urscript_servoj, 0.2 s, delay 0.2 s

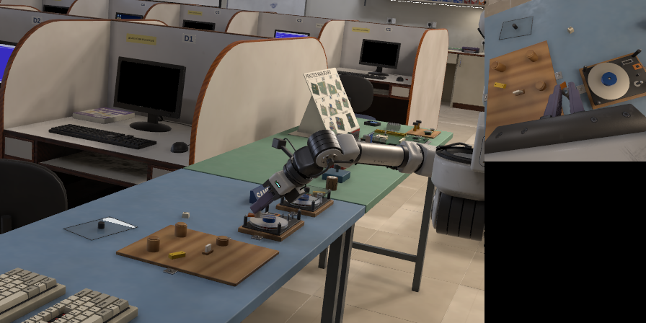R joints 93 90 -82 135 -119 72 58, 691 -173 92, 65 -13 -75, -19 -98 0, 14. Torso joints 553. Camera 241 1366 578, 30 -93 -23, -94 -33 8
servoj([1.6161, 1.5675, -1.4259, 2.3554, -2.0711, 1.2494, 1.0051])
rq_move(222)
set_torso([0.553])

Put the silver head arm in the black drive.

servoj([1.5267, 1.6087, -1.4532, 2.2837, -2.2007, 1.6027, 1.5179])
rq_move(230)
